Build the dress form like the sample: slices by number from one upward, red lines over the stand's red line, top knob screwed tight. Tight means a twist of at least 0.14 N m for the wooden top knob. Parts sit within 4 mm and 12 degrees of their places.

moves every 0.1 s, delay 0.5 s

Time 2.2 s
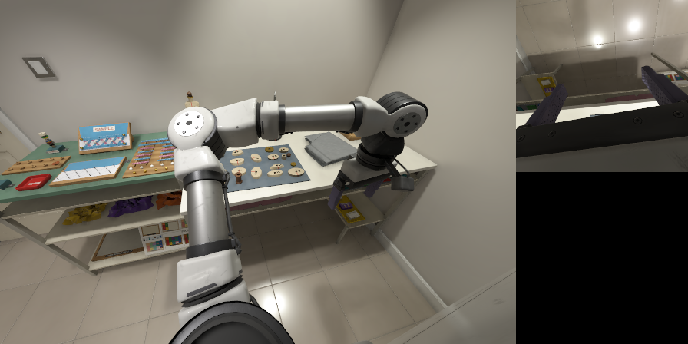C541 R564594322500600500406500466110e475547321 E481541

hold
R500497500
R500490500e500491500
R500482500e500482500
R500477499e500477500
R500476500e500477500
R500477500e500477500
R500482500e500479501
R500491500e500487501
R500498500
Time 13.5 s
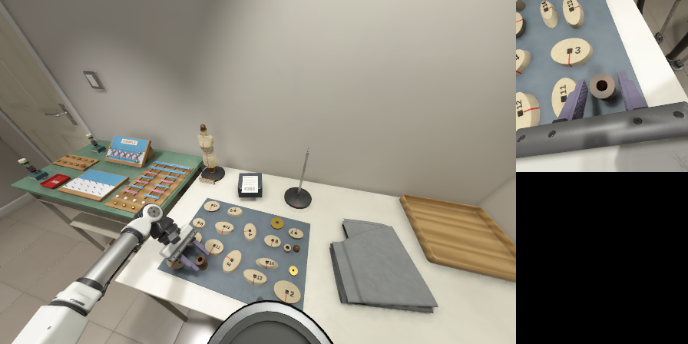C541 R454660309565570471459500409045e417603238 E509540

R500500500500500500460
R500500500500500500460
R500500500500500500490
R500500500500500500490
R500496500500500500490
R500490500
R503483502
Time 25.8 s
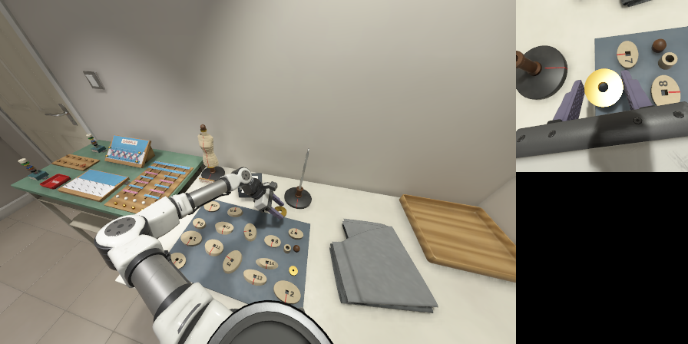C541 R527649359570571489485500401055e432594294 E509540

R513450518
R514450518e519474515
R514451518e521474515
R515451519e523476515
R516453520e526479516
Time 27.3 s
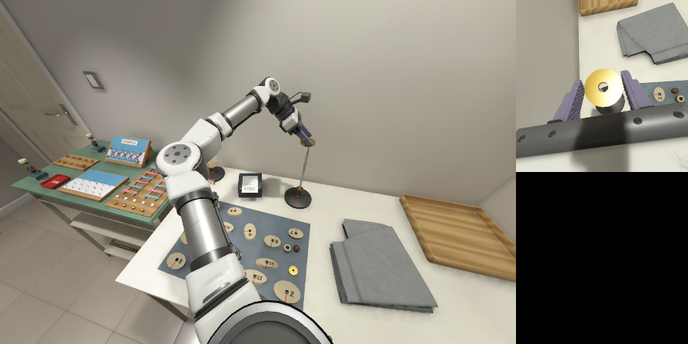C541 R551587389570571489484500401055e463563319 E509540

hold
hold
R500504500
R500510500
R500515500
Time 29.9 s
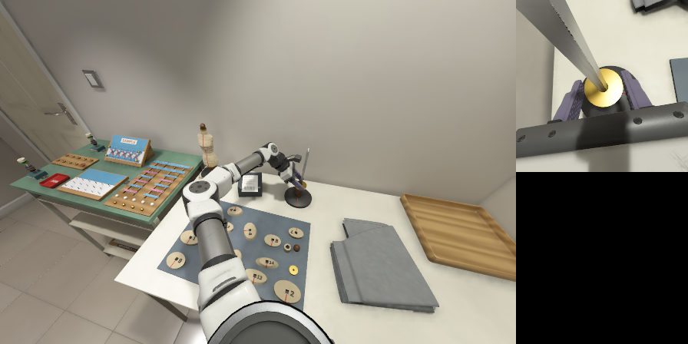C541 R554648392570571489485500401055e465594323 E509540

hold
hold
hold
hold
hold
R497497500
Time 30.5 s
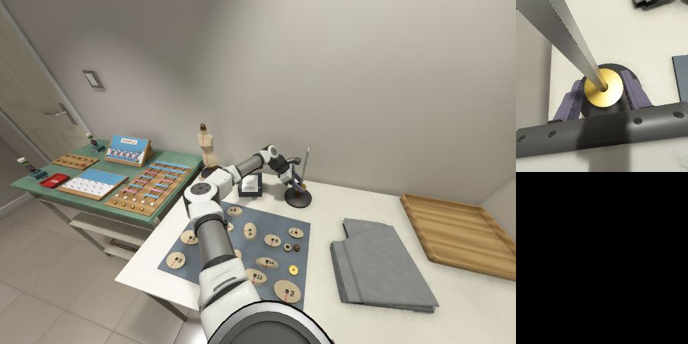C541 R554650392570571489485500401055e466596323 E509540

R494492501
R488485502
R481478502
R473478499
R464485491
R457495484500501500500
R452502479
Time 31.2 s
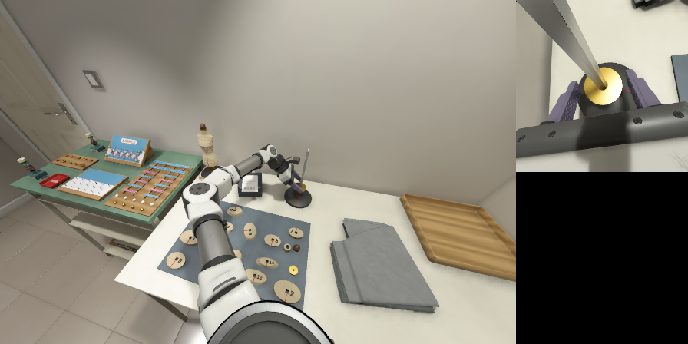C541 R552649393570571489485500401068e465595323 E509540

R451506476500502500500
R451508474
R452508474499501500500e470501470
R452509475499501500500
R451508475
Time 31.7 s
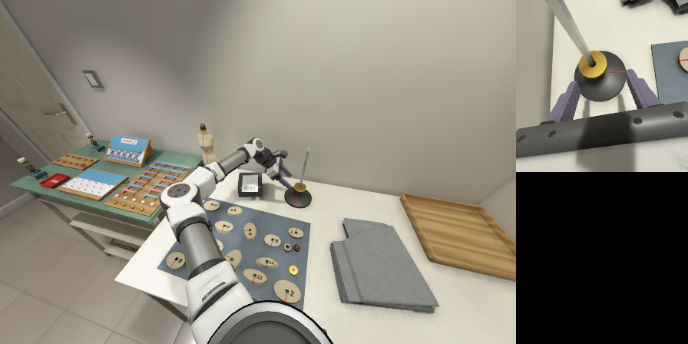C541 R536640389570571489484500401068e453591316 E509540

R451508475500502500500
R451507475
R451507475
R451507475499501500500
R451507475499502500500e487499473
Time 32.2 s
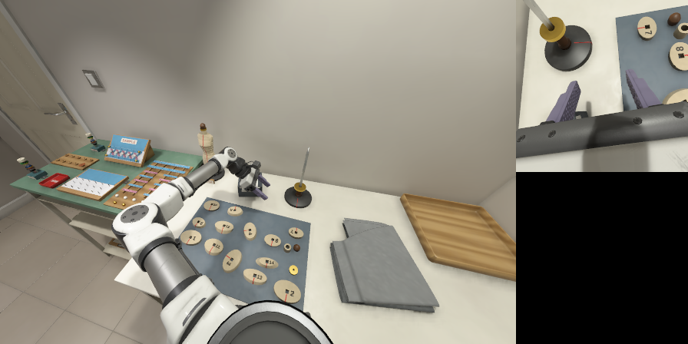C541 R509644376570571488483500402068e436592300 E509540

R451507476
R451506476500501501500
R451507475500501501500
R451507475500502500500
R450507476
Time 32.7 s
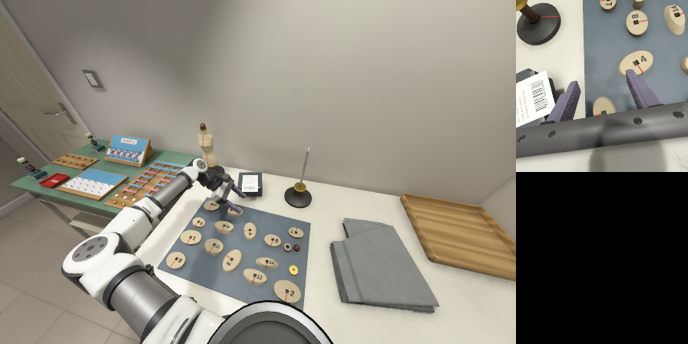C541 R483648361570570487481500402068e425595282 E509540

R451507476
R455506477499501501500
R462505481
R471504486500501500500e499498494
R481503490500501500500e499497498
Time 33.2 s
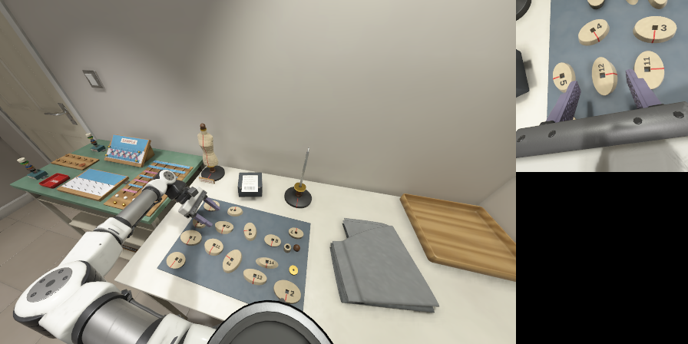C541 R456652348569570485478500402068e419595268 E509540

R490502495
hold
R500500500
hold
hold
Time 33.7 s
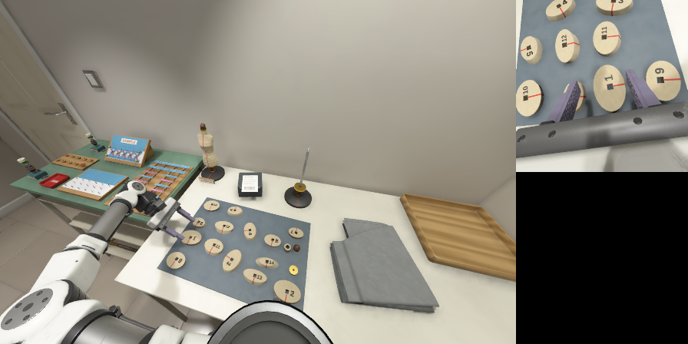C541 R434655336569570484477500403068e418596261 E509540

R503504500
R507510500
R511518500
R513524500
R510522500
R504515500
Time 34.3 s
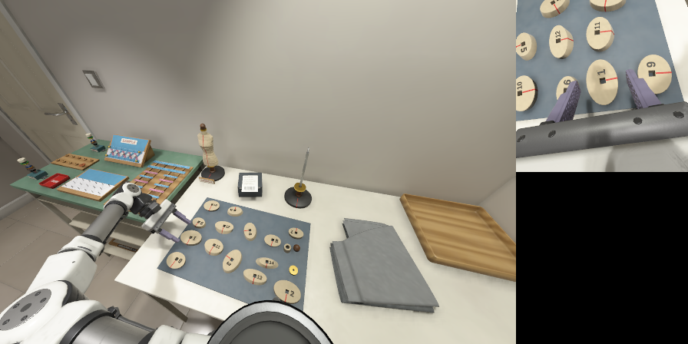C541 R431655335569571483477500403068e418596261 E509540

R501507500
hold
hold
hold
R500500500500500500460
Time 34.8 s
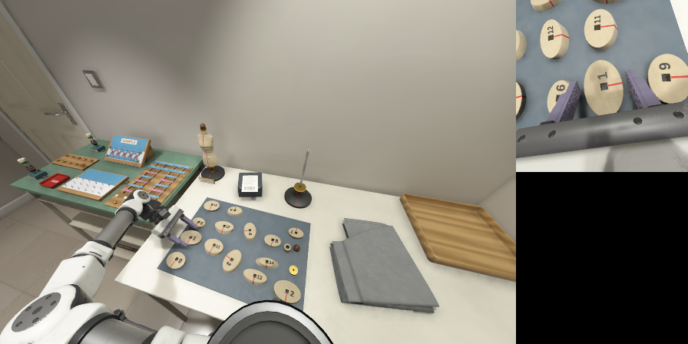C541 R436665335569570483477500403068e418601261 E509540

R500500500500500500460
R500500500500500500460
hold
R500500500500500500460
R500500500500500500490
R500496500500500500490
R500491500500500500490
R502483501
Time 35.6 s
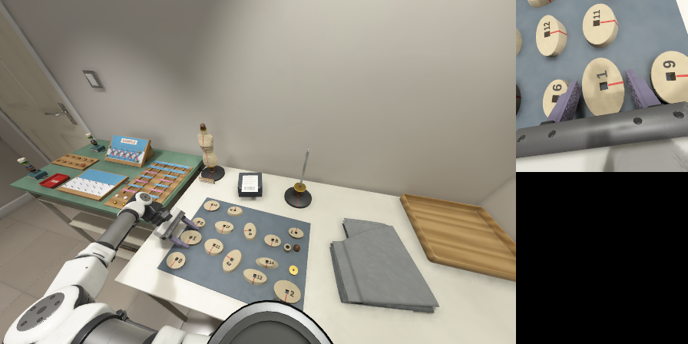C541 R437666335569571483477500403061e419602261 E509540

R507477503
R517473508
R529472514
R538472518
R541472520e502486515
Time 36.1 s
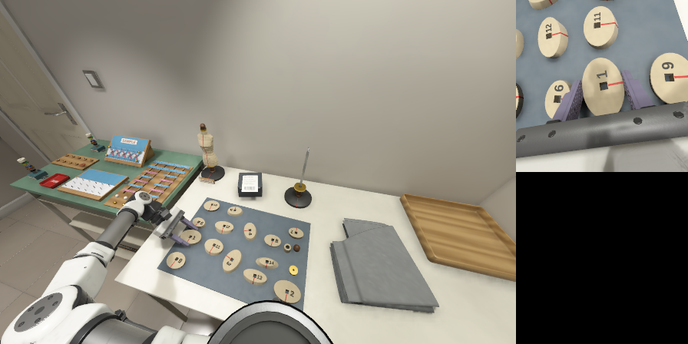C541 R437665335569571483477500403057e418601260 E509540

R541471520e503486518
R540471520e504487519
R540471519e505487520
R540470519e506485521
R540468519
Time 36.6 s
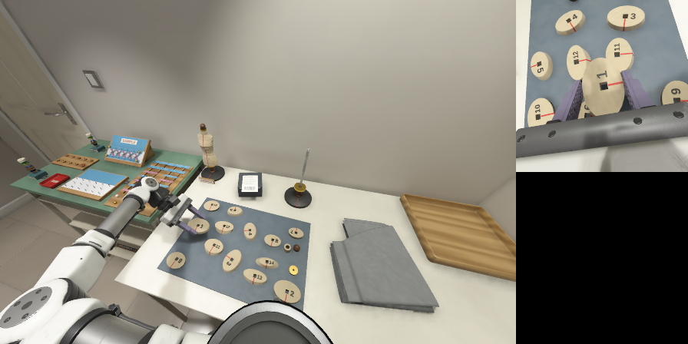C541 R448651341569571483476500403057e418595262 E509540

R539468518
R538468519
R538468519
R539467518
R539467518
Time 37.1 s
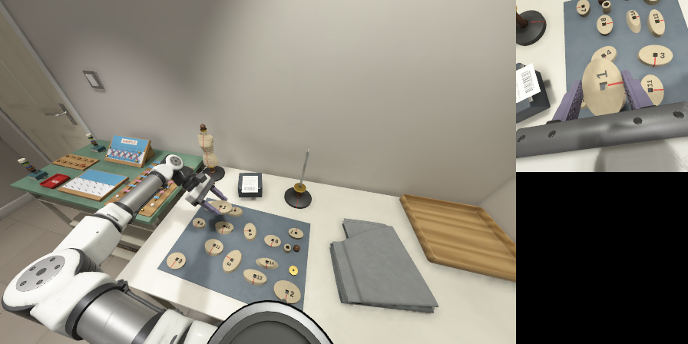C541 R470635352569571483476500403057e420587273 E509540

R538468519500501500500e519481528
R538468519e521480527
R539469519e522481525
R540470519
R540470519
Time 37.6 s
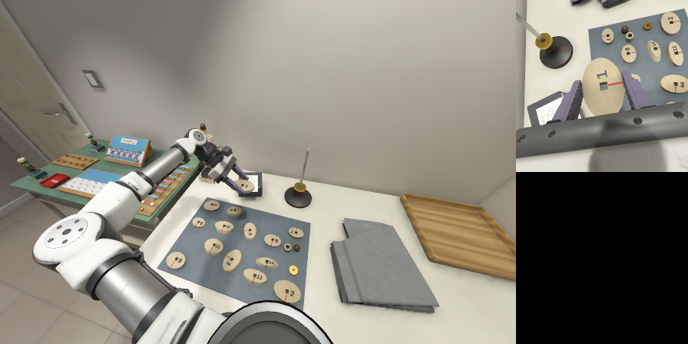C541 R491617362569571483476500403057e426578286 E509540

R541472519
R542475520
R544479521
R545486522
R546495523
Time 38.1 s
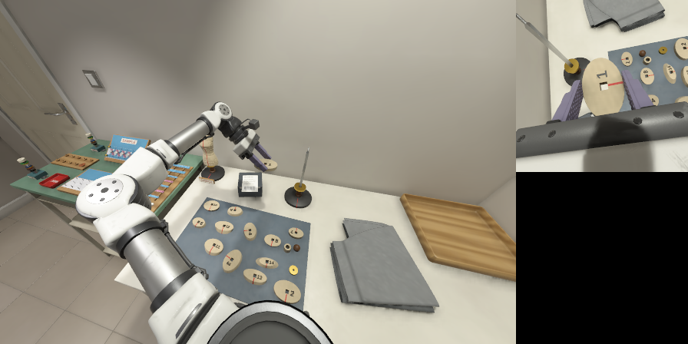C541 R513600373568571482475499403057e438568301 E509540

R542504521
R535511517e531503518
R525510512e523503513
R517504508501501499500e516501507
R509500504e509500504
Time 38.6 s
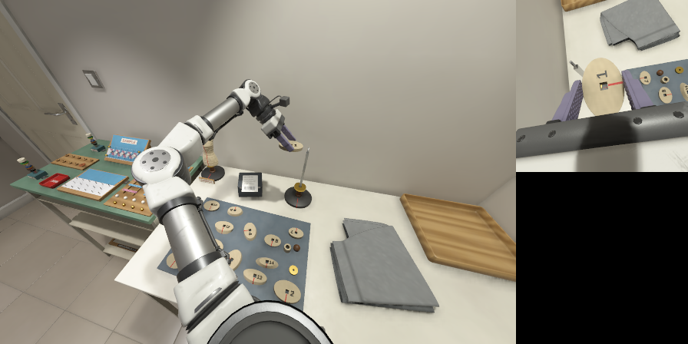C541 R536587384568571482475499403057e457563315 E509540

R503499501500500500500
hold
R500500500
hold
R500503500
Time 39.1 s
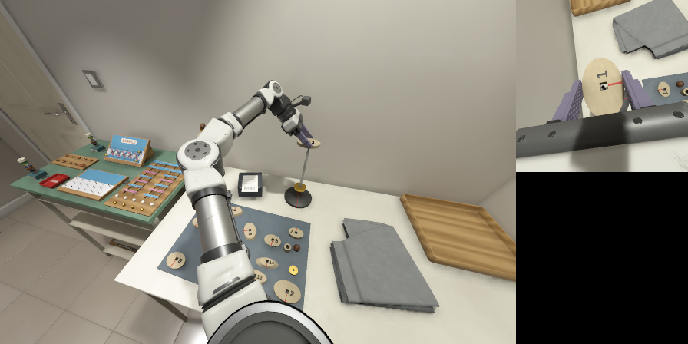C541 R553590392568571482474500403057e472564324 E509540

R500508500
R500514500
R500518500
R500520500
R500520500
R499524500
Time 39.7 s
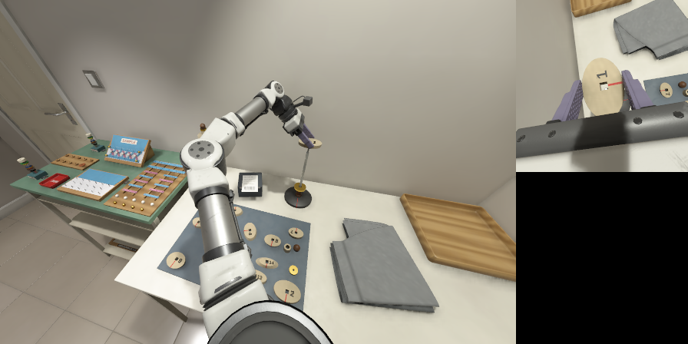C541 R554591393568571482474500403057e473564324 E509540

R499533500
R500541500
R500546500
R500547500
R500548500e500521502
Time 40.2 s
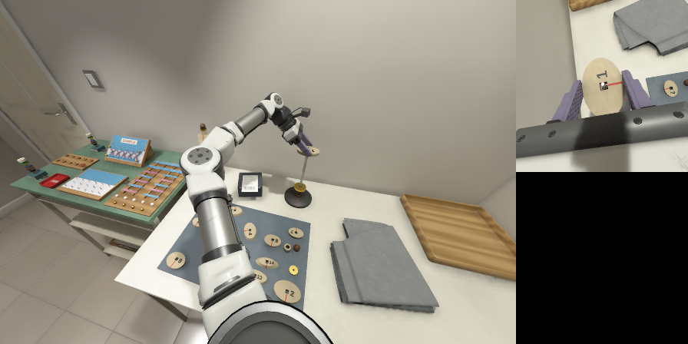C541 R554601393568571482474500403057e471569325 E509540

R500547500
R500546500
R500540500
R500530500
R500520500
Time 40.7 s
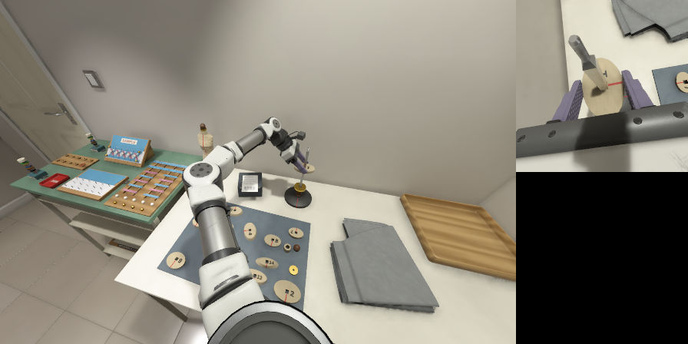C541 R554624393569570481474500403057e469580325 E509540

R500513500
R500507500
R500503500
hold
hold
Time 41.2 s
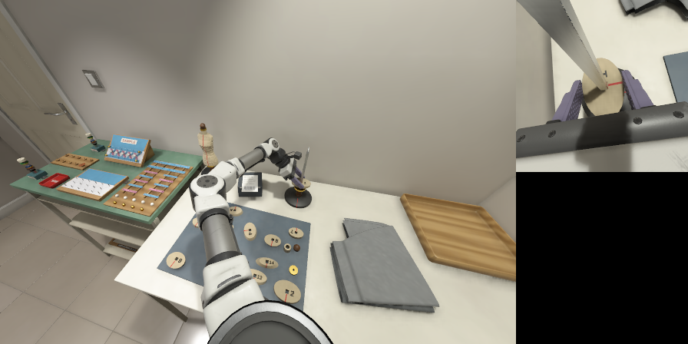C541 R554645393568571482474500403057e470591326 E509540

R500501500500500500514
hold
hold
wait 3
R498497501
R494492502
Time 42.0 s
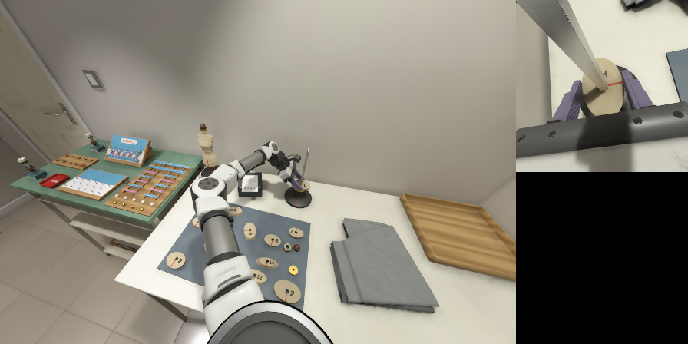C541 R554648393569570482474500403057e470593326 E509540

R488485503
R482478504
R478479500
R475486491
R475496477
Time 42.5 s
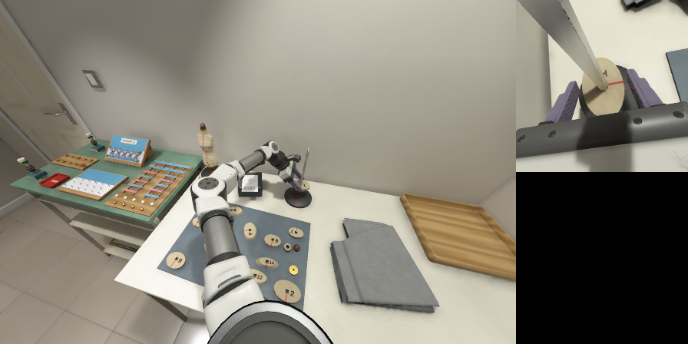C541 R553647393568571482474500403071e470593326 E509540

R476504463e459495475
R479509455
R483511451500501500500
R487512450
R489511449
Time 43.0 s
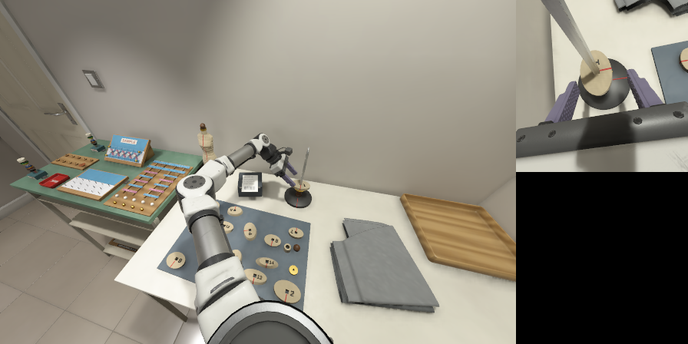C541 R542638391569571482475500403071e463589323 E509540

R491509448499501500500
R492509448499502500500e475497469
R493509448e478494470
R494508448500502500500e479494469
R494507448
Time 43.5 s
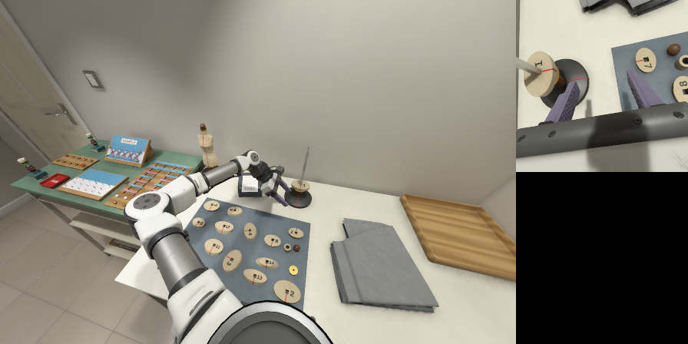C541 R533644366568571482474500403071e442588307 E509540

R494507448
R494507448499502500500
R494507448
R493507448500502500500
R492507449
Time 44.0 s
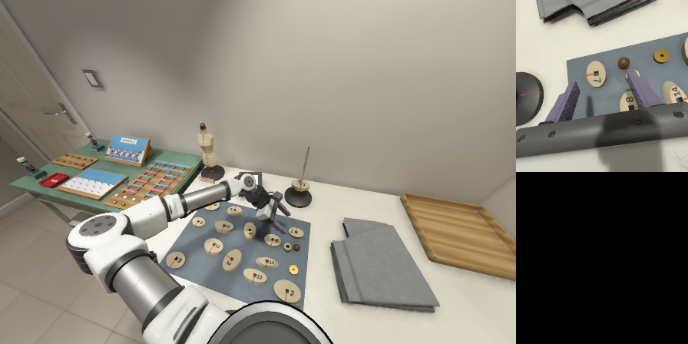C541 R529647337568571480472500404071e428585289 E509540

R492507454
R492507461499501500500
R494505471
R495503482
R497501490
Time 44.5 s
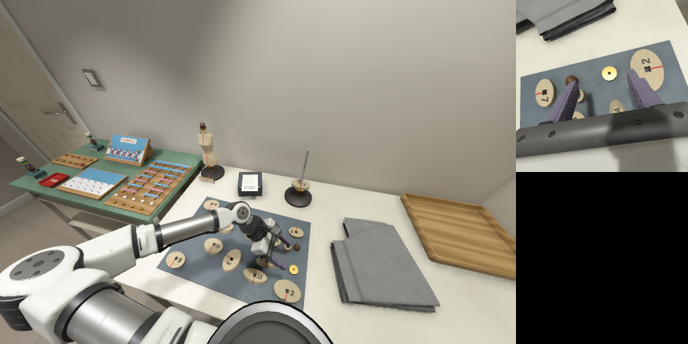C541 R526651309567571479470500405071e419583270 E509540

hold
hold
hold
hold
R503505499
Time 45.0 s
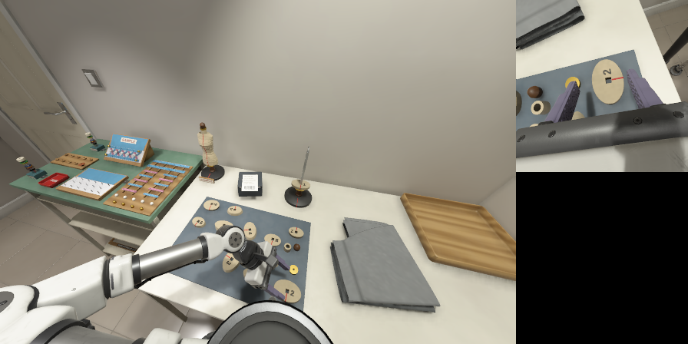C541 R523654292567571478469500405071e416581255 E509540

R506511497500501500500
R509519496
R510525496
R508522497
R504515498
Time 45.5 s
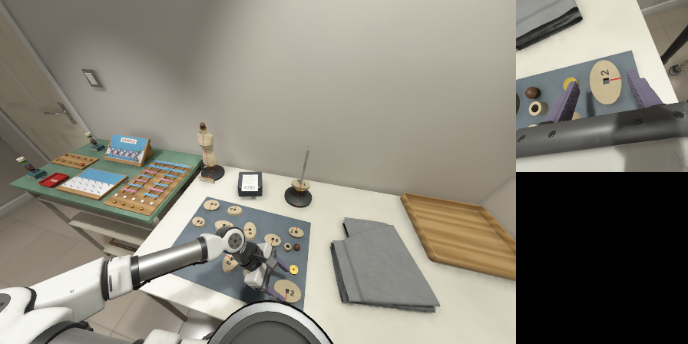C541 R523654292567571478469500405071e416581254 E509540

R501507499
R500502500
hold
hold
R500500500500500500460
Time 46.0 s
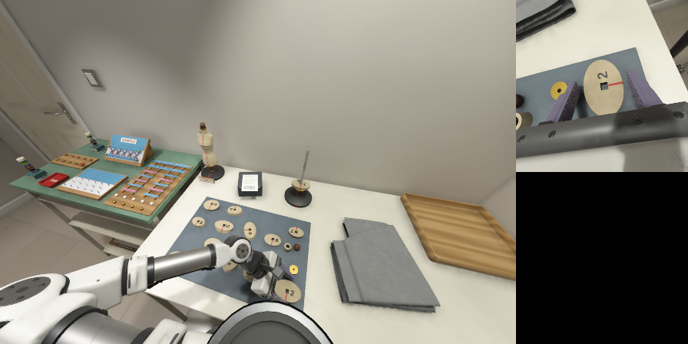C541 R527665290567571477468499405071e417587260 E509540

R500500500500500500460
R500500500500500500460
hold
R500500500500500500460
R500500500500500500490
R500496500500500500490
R500490500500500500490
R501483504
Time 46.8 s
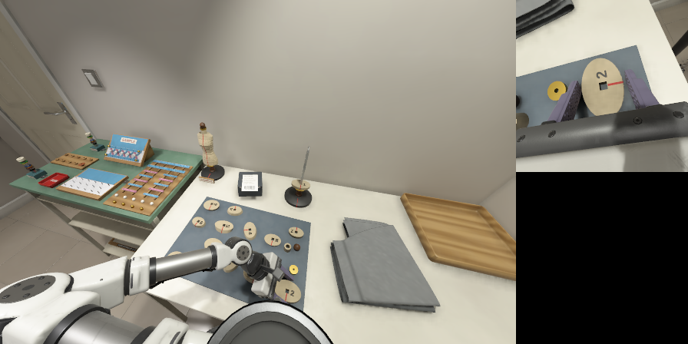C541 R527666290567571477468500405059e417588261 E509540

R502477509
R504473520
R507472534
R510471543
R511470545
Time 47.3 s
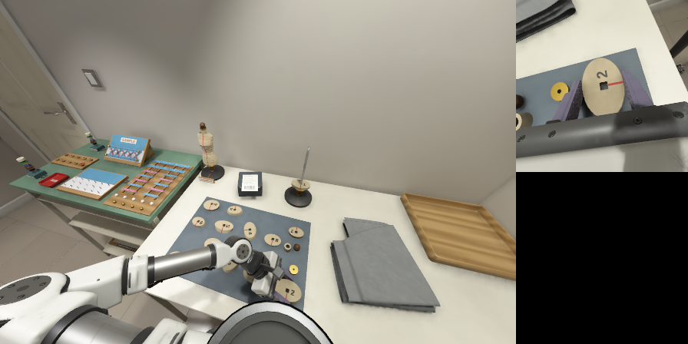C541 R527663290567571477468499405057e417586261 E509540

R511469544
R511467543
R511466543500499499500
R511465542
R511464541500499500500
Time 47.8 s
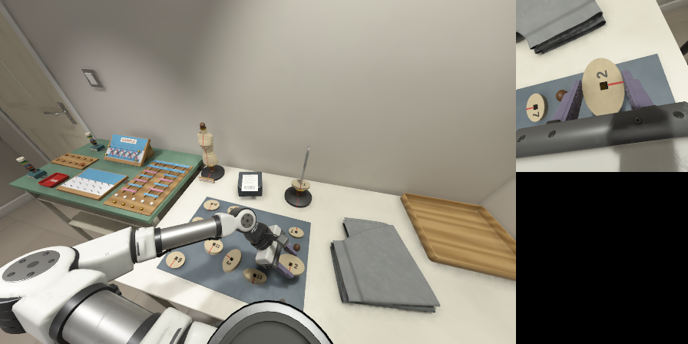C541 R531648306567571477468499405057e419582269 E509540

R511463539
R511463539501499500500
R511462539e520483524
R511462538500499500500e521482523
R511462538e523483523
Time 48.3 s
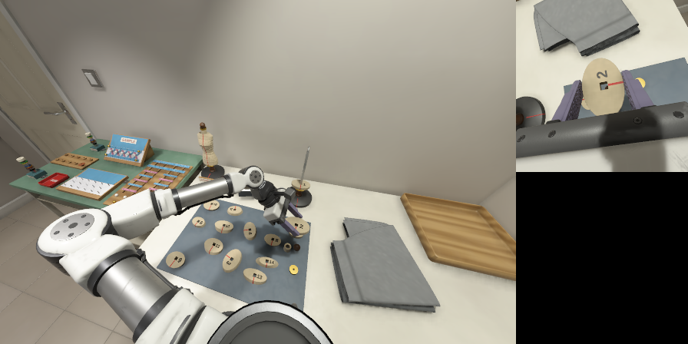C541 R536629330567570477468499405057e426578285 E509540

R511462538500499500500
R512462539500498500500
R512463540
R513465541501499500500
R513473542501498500500
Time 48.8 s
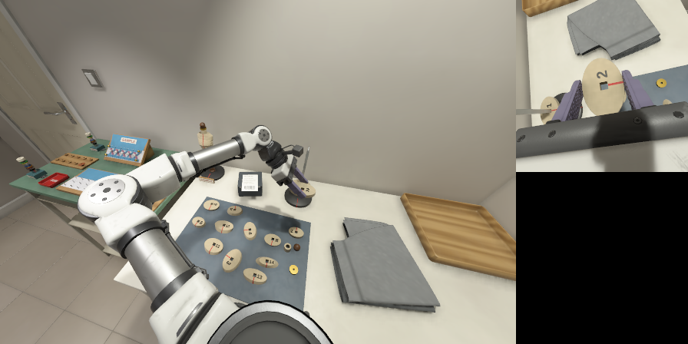C541 R542608351567570478470499405057e437569299 E509540

R513483543
R512497541500498500500
R510512536
R506516527
R504509518501499500500
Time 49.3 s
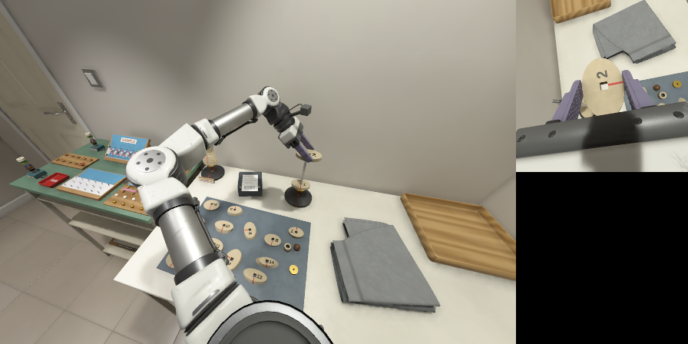C541 R548588372568571480471500404057e453562313 E509540

R502502510
hold
hold
hold
R500500500
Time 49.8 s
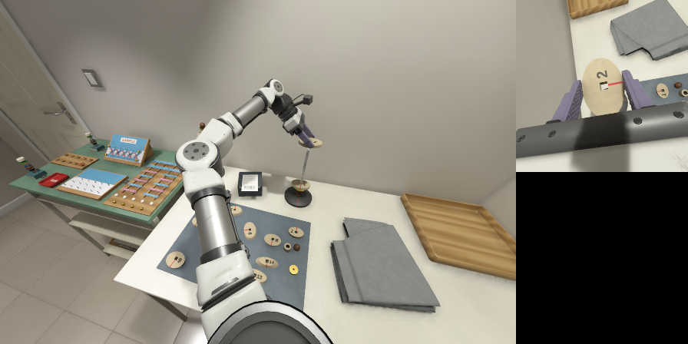C541 R553589391568570481473499404057e471564323 E509540

R500503500e500496499
R500508500e499500500
R500513501
R500516501
R500519500
R500519500
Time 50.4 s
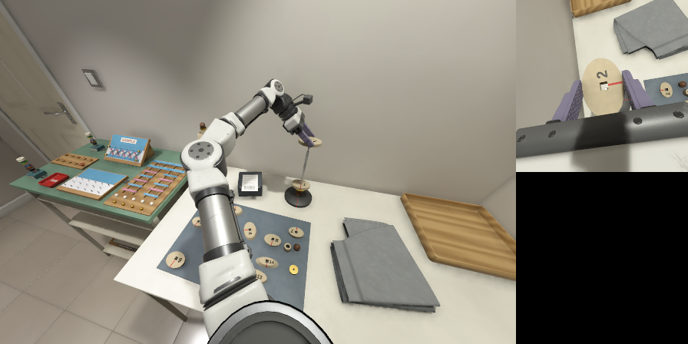C541 R554589393568571482474500403057e473565325 E509540

R500523500
R500530500
R500537500
R499543500
R500545500
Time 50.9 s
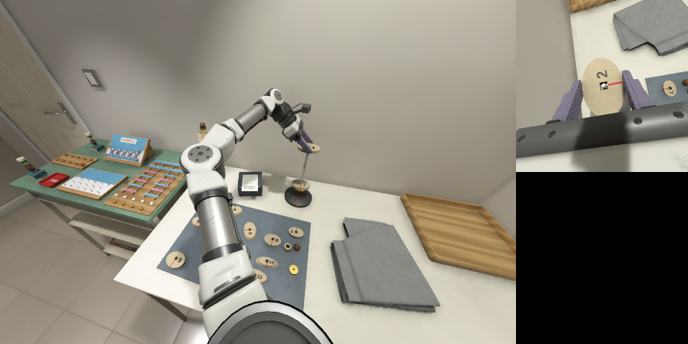C541 R554597393568571482474500403057e472567325 E509540

R500546500e498520500
R500546500
R500544500
R500537500
R500528500
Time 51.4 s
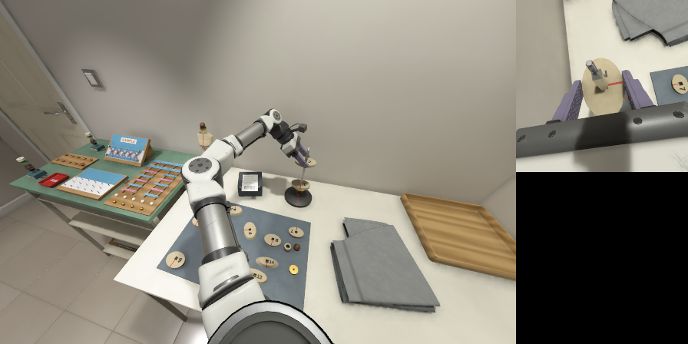C541 R554617393568571482474500403057e469576325 E509540

R500519500
R500512500
R500507500
hold
hold
